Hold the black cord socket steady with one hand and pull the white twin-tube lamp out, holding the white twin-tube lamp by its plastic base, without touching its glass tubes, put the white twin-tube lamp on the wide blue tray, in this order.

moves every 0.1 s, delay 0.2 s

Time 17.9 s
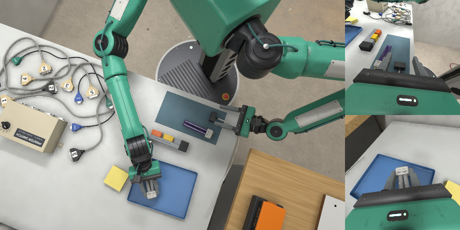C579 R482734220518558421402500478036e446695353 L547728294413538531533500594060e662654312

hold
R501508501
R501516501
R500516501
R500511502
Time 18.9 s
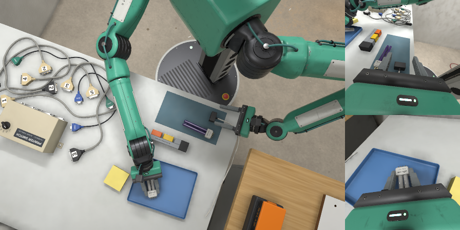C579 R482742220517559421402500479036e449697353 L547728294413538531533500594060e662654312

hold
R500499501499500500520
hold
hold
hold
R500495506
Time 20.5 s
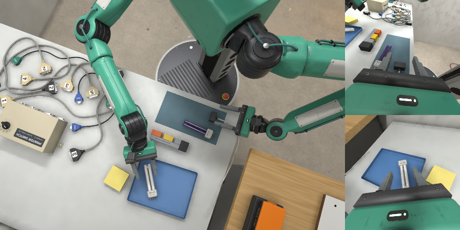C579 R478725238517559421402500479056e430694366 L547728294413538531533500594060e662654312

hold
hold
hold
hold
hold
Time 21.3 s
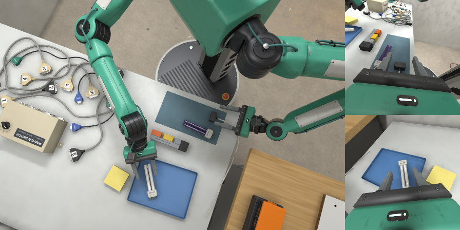C579 R478726237517559421402500479056e430694366 L547728294413538531533500594060e662654312

done
